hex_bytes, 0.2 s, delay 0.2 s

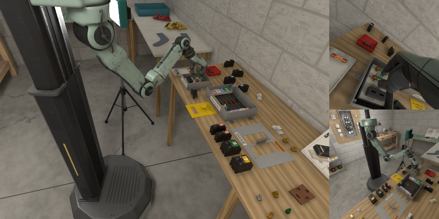R 239 668 1145, 0 100 0, 99 0 15, 6, tips 20 38 149, 22 74 150, 8 53 81, -13 50 72. Base. Camera 735, 3 65 76, 100 -4 0

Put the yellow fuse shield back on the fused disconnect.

7FF7FF7B4800800800F0C8008008008008008008017FD81D8007F7811800800800
